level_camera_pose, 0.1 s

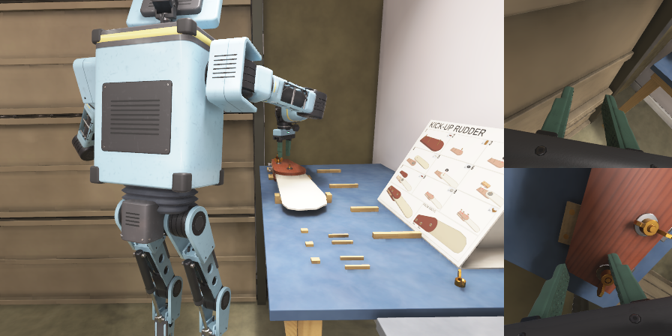R 147 272 1452, -1 100 1, -70 0 -71, 48. L -315 180 1525, 59 57 57, 69 0 -72, 35. Base. Camera 348, 0 23 97, 100 2 0
R537568613499600501430500429048 L421545631559557557569500428035 B500500500

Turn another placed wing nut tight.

R531568615499600501430500429048
